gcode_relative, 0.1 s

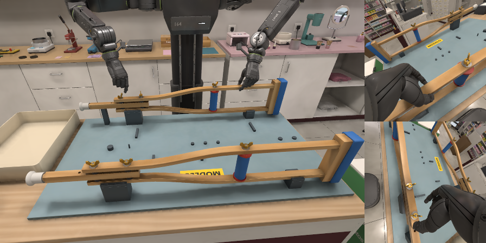R 393 -326 202, -24 -20 -95, 73 61 -31, 33, tips 13 8 104, 13 71 106, 5 37 62, -8 34 55, -18 33 50. L 388 196 175, -21 -34 -92, -98 7 20, 12, tips 12 -22 104, 13 -55 105, 5 -38 54, -8 -36 48, -18 -35 44. Base. Camera 1208 -120 551, -83 5 -55, 7 100 -1

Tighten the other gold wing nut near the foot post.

T1 G91 G1 X1.0 Y3.9 Z2.2 A0.0 B0.0 C4.2 S32.8
T2 G91 G1 X0.0 Y0.0 Z0.0 A0.0 B0.0 C0.0 S0.0
T2 M100 (thumb) 0.5 -6.6 -2.6
T2 M100 (index) 1.4 6.5 -3.1
